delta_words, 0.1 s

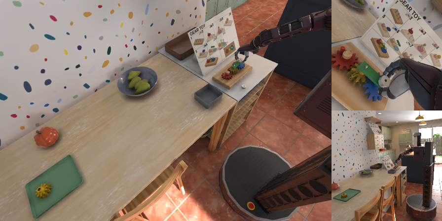R 406 710 882, 0 100 -1, -70 1 71, 32, tips 13 17 104, 20 61 105, 5 61 105, -8 34 55, -18 33 50. Base. Camera 809, -9 81 59, 99 11 0

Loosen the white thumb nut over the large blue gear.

R left 1 up 1 away 2 cw 28 close 1t500500500i500500500m500500500r500500500l500499500 B500500500
